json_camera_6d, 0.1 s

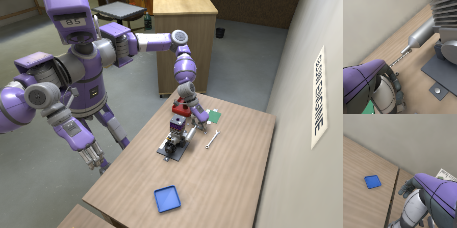R -256 128 654, 0 74 68, 78 42 -46, 69, tips 15 5 125, 21 89 125, 4 89 126, -12 89 122. L 144 77 1097, 0 74 68, -76 -44 48, 0, tips 18 -34 106, 19 -55 108, 7 -43 66, -10 -41 58. Base. Camera 796, -1 -74 -68
{"right": {"position": [-0.256, 0.128, 0.654], "rotation": [0.620, -0.533, 0.576, 0.785, 0.418, -0.458], "gripper": 0.069, "thumb": [0.015, 0.005, 0.125], "index": [0.021, 0.089, 0.125], "middle": [0.004, 0.089, 0.126], "ring": [-0.012, 0.089, 0.122]}, "left": {"position": [0.144, 0.077, 1.097], "rotation": [-0.648, 0.515, -0.561, -0.762, -0.439, 0.477], "gripper": 0.000, "thumb": [0.018, -0.034, 0.106], "index": [0.019, -0.055, 0.108], "middle": [0.007, -0.043, 0.066], "ring": [-0.010, -0.041, 0.058]}, "base": [0.000, 0.000, 0.000]}

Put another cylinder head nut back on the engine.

{"right": {"position": [-0.256, 0.128, 0.654], "rotation": [0.620, -0.533, 0.576, 0.785, 0.418, -0.458], "gripper": 0.069, "thumb": [0.015, 0.005, 0.125], "index": [0.021, 0.089, 0.125], "middle": [0.004, 0.089, 0.126], "ring": [-0.012, 0.088, 0.122]}, "left": {"position": [0.144, 0.074, 1.095], "rotation": [-0.648, 0.515, -0.561, -0.762, -0.439, 0.477], "gripper": 0.000, "thumb": [0.018, -0.038, 0.105], "index": [0.019, -0.052, 0.107], "middle": [0.007, -0.044, 0.065], "ring": [-0.010, -0.042, 0.059]}, "base": [0.000, 0.000, 0.000]}
